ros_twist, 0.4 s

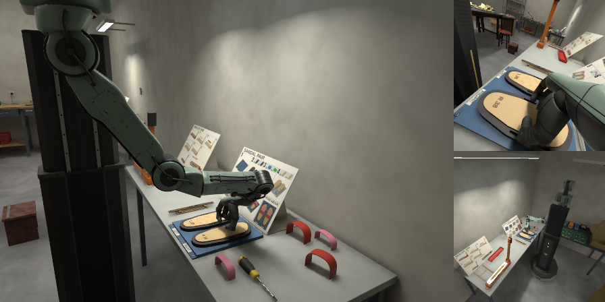R 46 462 55, 0 -31 -95, -100 2 -1, 24, tips 22 27 128, 22 89 133, 8 52 88, -13 49 79. Base. Camera 952 -52 644, -84 48 -26, 50 87 1

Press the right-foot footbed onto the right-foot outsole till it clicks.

twist: {linear: {x: 0.001, y: -0.021, z: -0.042}, angular: {x: 0.01, y: 0.02, z: 0.00}}
gripper: {position: 0.027}
thumb: {thumb_x: 0.000, thumb_y: 0.000, thumb_z: 0.001}
index: {index_x: 0.001, index_y: 0.000, index_z: 0.000}
middle: {middle_x: 0.000, middle_y: 0.000, middle_z: 0.000}
ring: {ring_x: 0.000, ring_y: 0.000, ring_z: 0.000}
cmd_vel: {linear: {x: 0.000, y: 0.000}, angular: {z: 0.000}}
